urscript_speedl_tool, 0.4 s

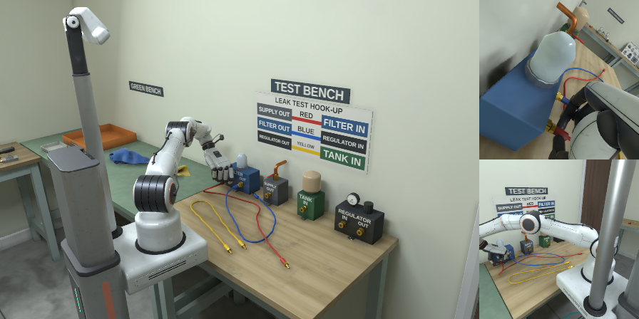R -111 836 1785, -1 100 -1, 64 0 -77, 0, tips 23 52 154, 27 82 155, 9 64 89, -15 61 79, -31 59 72. Base. Camera 874, -1 37 93, 100 3 0

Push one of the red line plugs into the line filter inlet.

speedl(in_tool([0.007, 0.005, 0.000, 0.00, 0.00, 0.00]), a=5)
rq_move(255)
set_thumb([0.003, 0.000, -0.001])
set_index([-0.002, 0.000, 0.002])
set_middle([0.000, 0.000, 0.000])
set_ring([0.000, 0.000, 0.000])
set_little([0.000, 0.000, 0.000])
set_base([0.000, 0.000, 0.000])
